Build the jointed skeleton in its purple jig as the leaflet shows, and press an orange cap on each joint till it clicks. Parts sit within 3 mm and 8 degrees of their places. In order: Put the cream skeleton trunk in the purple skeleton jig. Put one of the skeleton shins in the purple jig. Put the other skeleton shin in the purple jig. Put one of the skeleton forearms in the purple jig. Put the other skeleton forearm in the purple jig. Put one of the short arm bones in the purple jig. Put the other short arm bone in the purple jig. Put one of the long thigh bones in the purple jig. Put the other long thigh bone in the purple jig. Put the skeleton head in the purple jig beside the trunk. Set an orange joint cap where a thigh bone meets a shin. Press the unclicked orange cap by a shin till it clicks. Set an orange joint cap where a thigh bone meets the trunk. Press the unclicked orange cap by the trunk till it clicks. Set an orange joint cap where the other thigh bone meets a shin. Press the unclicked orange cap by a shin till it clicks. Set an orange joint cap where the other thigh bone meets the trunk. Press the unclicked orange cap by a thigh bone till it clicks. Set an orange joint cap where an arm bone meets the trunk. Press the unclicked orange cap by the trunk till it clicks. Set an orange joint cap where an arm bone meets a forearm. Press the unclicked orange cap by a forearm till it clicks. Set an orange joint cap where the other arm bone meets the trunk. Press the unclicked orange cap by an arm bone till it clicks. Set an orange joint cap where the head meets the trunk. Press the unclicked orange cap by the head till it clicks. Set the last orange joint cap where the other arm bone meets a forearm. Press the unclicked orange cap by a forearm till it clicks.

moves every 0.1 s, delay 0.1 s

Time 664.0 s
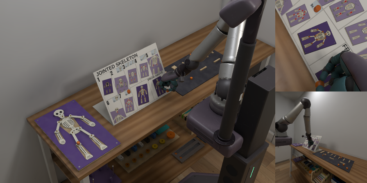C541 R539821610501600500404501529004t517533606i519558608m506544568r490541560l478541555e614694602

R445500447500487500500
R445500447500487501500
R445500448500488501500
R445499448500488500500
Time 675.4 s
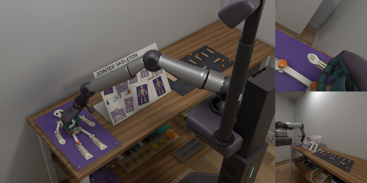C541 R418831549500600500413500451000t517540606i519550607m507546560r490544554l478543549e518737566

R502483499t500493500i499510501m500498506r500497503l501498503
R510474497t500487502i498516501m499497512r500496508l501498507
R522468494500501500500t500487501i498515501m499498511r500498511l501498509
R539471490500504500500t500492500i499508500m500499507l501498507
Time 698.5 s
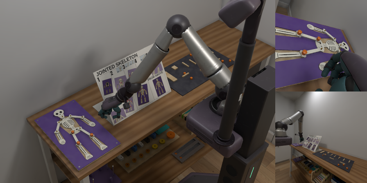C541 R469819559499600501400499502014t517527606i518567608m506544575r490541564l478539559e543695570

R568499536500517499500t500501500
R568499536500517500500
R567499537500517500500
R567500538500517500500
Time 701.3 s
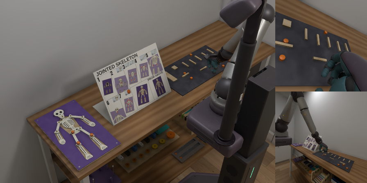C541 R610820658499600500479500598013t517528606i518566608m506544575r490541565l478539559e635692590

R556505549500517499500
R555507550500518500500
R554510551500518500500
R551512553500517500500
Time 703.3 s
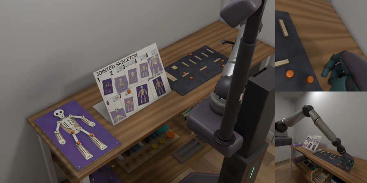C541 R651831702500600501519499598013t517528606i518566608m506544575r490541565l478539559e634719611

R499499498
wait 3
R498501502
R497505506
R495511509499500500500
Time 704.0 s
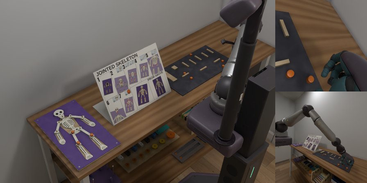C541 R651831702500600501519499598013t517528606i518566608m506544575r490541565l478539559e633719612

R494515510
R495517508
R498517504
R499514501
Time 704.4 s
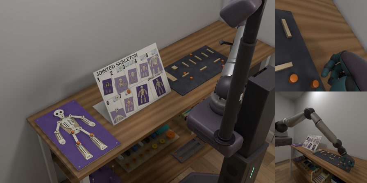C541 R649835705500600500519500598013t517528606i518566608m506544575r490541565l478539559e631723615

R500509499
hold
R500502499
R500500499
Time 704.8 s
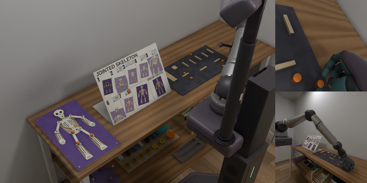C541 R649839705500600500519500598013t517528606i518566608m506544575r490541565l478539559e632727616

hold
hold
Rt500504500i500495500
hold
Rt500504500i500495500
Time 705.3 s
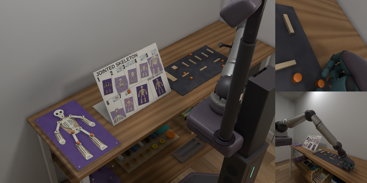C541 R649840705500600500519500598011t517528606i518566608m506544575r490541565l478539559e632727616

Ri501494500
Rt500502500
Rt500502500i501494500
Rt500499499i500498498
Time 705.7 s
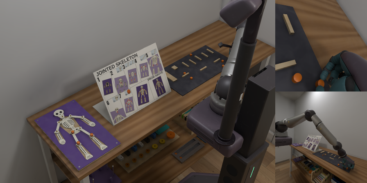C541 R649840705500600500519500598004t517532607i518559609m506544574r490541565l478539559e632727616

Rt500502498i500497497m500500498r500500499l501500498
R500498499t501503498m500500497r500500497
R500492499t501504498i501497499l501500497
R499483498i501496499m500500497r500500497
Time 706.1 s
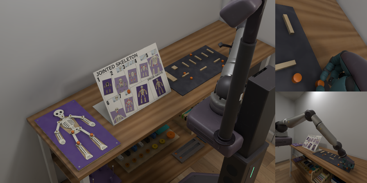C541 R649839705500600500519500598003t517533606i518558607m506544573r490541564l479539558e632727616

R498471496t500501499i500497499m500500497r500500497l500500498
R494462492500499500500i500497499m500500497l500500498
R485457482500497500500m500500497r500501498l500501498
R475459470500494500500
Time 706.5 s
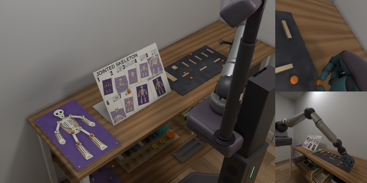C541 R648832705500600500519500598003t518533606i518558608m506544569r490541561l479539555e631721614

R465469457500490500500r500501500
R458481449500488500500
R453491444499486501500
R451496443499485501500
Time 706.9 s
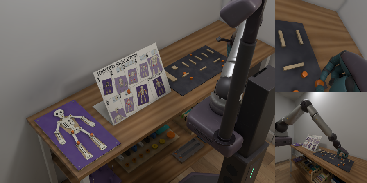C541 R639822693500600500510500599003t518533606i518558608m506544567r490541560l479540554e630706606

R451498442500484500500t500502499i501496498r500500499
R450498442500484500500m500500499l500500499
R450498442500485500500t500504498i501495498m500501498r499501498l500501498
R449499443500485501500m500501498r499501498
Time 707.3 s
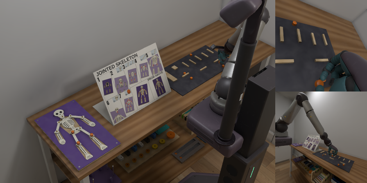C541 R623821675500600500493500600003t518533607i519558608m506544567r490541560l479540554e633698597

R449499444500485501500m500501498e505487483
R448499445500484501500r500500498l500500499e502489486
R448499445499484500500e497490490
R447500446499484500500e492490494
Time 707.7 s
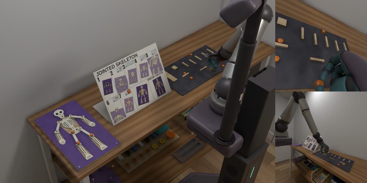C541 R607821657500600500477500597004t518533607i519558608m506545564r490542557l478541552e634693591

R446499447499485500500t500503498
R446500447500485501500t500502499i500496499m500499501r500500501l501500501
R445499448500485501500i500497499m500499502r500500502l501499502
R445499448500485501500r500500503
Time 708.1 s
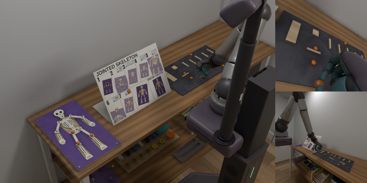C541 R590821640501600500460500592003t518533607i518558608m506545564r490542557l478541552e630690590

R444499449500485500500m500500502l500499502
R444500450500484500500
R443500451500484500500
R443500451499484500500e460500511
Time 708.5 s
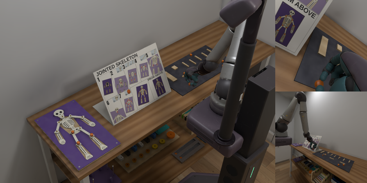C541 R572821624500600500445500584003t518533607i518558609m506544567r490542560l478540554e620688592

R443500451499485500500e457501510
R443500451500485500500
R443500452500485501500
R443499452500485501500
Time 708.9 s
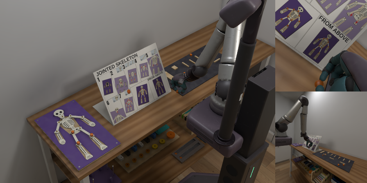C541 R553821609501600500432500573003t518533607i518558609m506544567r490542560l478540554e606688596

R443499452500485501500
R443499452500485500500e445504496
R442499451500484500500e446505493
R443499451500484500500e447505490
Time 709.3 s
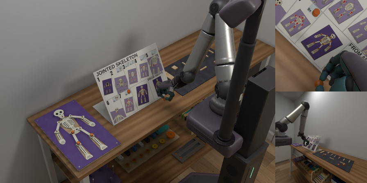C541 R534821594500600500421500561003t518533607i518558609m506544567r490542560l478540554e588689596

R443500452500484500500e448506486
R443500452500485500500e450506483
R442499452500485500500
R442499453500485501500
